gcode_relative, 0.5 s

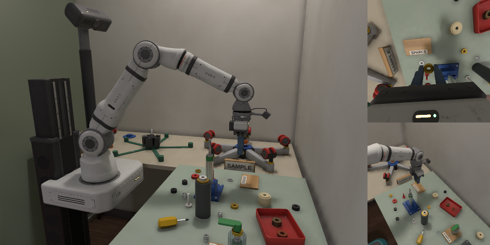R 624 114 149, -1 -1 -100, 0 -100 1, 26. Camera 704 -821 465, -30 93 -22, 95 31 -1

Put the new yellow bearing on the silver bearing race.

G91 G1 X-64.0 Y-53.5 Z72.6 A0.0 B-0.2 C0.0 S0.0
